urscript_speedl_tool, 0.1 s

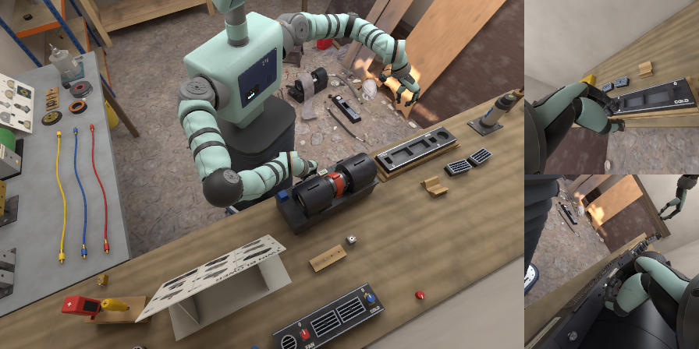R 106 866 536, 4 100 -5, 81 0 59, 0, tips 15 32 90, 16 44 91, 6 37 55. L 483 751 785, 0 100 0, -86 0 51, 16, tips 12 -25 105, 18 -53 105, 3 -53 105. Base. Camera 992, -7 84 54, 100 8 0

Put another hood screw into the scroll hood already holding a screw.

speedl(in_tool([-0.007, -0.004, -0.120, -0.01, 0.04, 0.22]), a=5) # right
rq_move(255) # right
set_thumb([0.000, 0.000, 0.000]) # right
set_index([0.000, 0.000, 0.000]) # right
set_middle([0.000, 0.000, 0.000]) # right
speedl(in_tool([0.000, 0.000, 0.000, 0.00, 0.00, 0.00]), a=5) # left
rq_move(204) # left
set_thumb([0.000, 0.000, 0.000]) # left
set_index([0.000, 0.000, 0.000]) # left
set_middle([0.000, 0.000, 0.000]) # left
set_base([0.000, 0.000, 0.00])
